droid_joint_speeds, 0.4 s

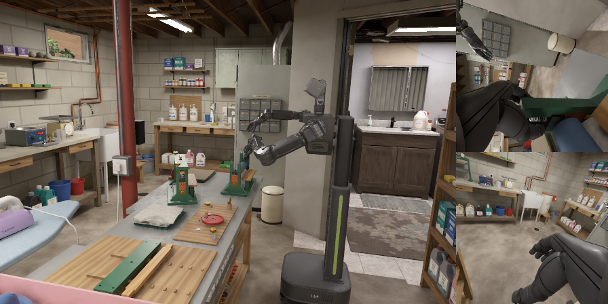R joints 114 82 -112 90 -108 47 -114, 575 -505 311, 36 31 -88, 74 -67 7, 64, tips 13 1 104, 18 77 106, 3 78 106, -10 78 102, -23 77 91. L joints 59 19 -72 99 42 -51 -22, 531 -97 177, 57 -6 -82, -1 100 -8, 23, tips 12 -21 105, 20 -57 105, 5 -58 105, -8 -33 56, -18 -33 50. Torso joints 769. Base. Camera 112 2060 667, 24 -95 -20, -97 -25 2

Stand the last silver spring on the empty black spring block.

[0.00, 0.00, 0.00, 0.00, 0.00, 0.00, 0.00, 0.21, 0.000, 0.000, 0.000, 0.000, 0.000, 0.000, 0.000, 0.000, 0.000, 0.000, 0.000, 0.000, 0.000, 0.000, 0.000, 0.13, 0.00, 0.07, 0.09, 0.12, -0.16, 0.03, 0.71, 0.000, 0.000, 0.000, 0.000, 0.000, 0.000, 0.000, 0.000, 0.000, 0.000, 0.000, 0.000, 0.000, 0.000, 0.000, 0.000, 0.000, 0.000, 0.000]
